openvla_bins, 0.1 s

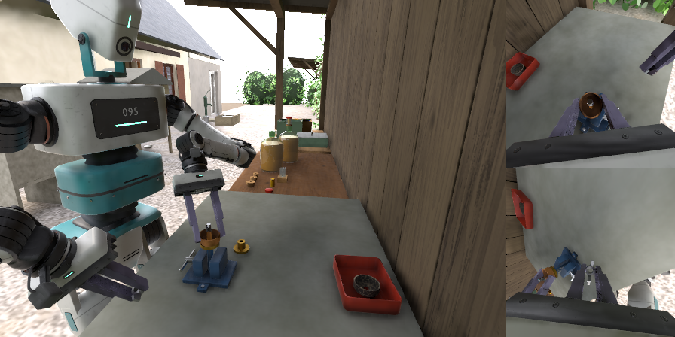R -237 242 546, 41 59 70, -80 60 -4, 22. L -110 168 687, 26 92 -28, -90 12 -42, 52. Base. Camera 473, 0 -96 -28

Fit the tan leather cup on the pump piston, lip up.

128 128 128 128 128 128 0 128 128 128 128 128 128 148 128 128 128
